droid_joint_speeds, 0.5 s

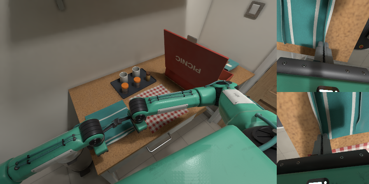R joints 51 44 -82 123 50 -86 -18, 425 -152 35, 10 2 -99, 99 11 11, 3. L joints 47 25 -80 119 46 -99 3, 398 40 34, 9 1 -100, -99 -11 -9, 2. Torso joints 692. Base. Head -24 48. Camera 127 -33 681, 61 -27 -75, -41 -91 0

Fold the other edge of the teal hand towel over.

[0.06, -0.03, 0.04, -0.06, 0.13, -0.04, -0.05, 1.00, 0.04, 0.00, 0.06, -0.04, 0.10, -0.02, -0.05, 0.99, 0.001, -0.001, 0.000, 0.000, 0.00, 0.00]
